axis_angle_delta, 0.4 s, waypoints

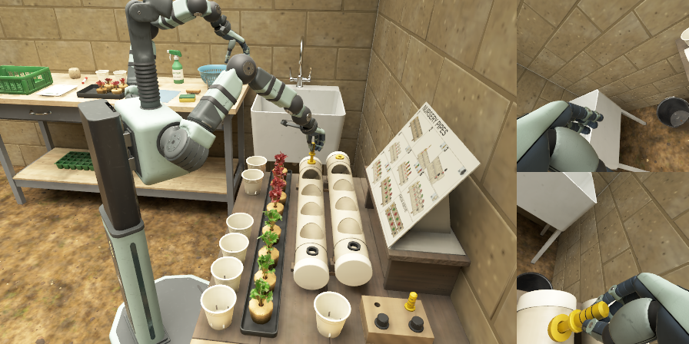R 625 -160 176, 7 0 -100, 98 20 7, 4, tips 15 30 104, 18 52 106, 3 41 102, -10 43 103. L 468 151 482, 0 0 -100, -100 0 0, 81, tips 13 10 103, 18 -89 104, 3 -90 105, -11 -90 102. Base. Camera -271 -1093 796, 49 72 -50, 83 -56 0

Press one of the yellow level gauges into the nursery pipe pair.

right position: 0.0 0.0 -2.5; rotation: 0.49 -0.80 0.36 0.3; gripper: 0.0; thumb: 0.2 2.3 -1.0; index: -0.1 -2.4 -1.1; middle: 0.0 -0.1 0.0; ring: 0.0 -0.1 0.0
left position: 0.0 0.0 0.0; rotation: 0.09 -1.00 0.03 0.1
base: 0.0 0.0 0.0
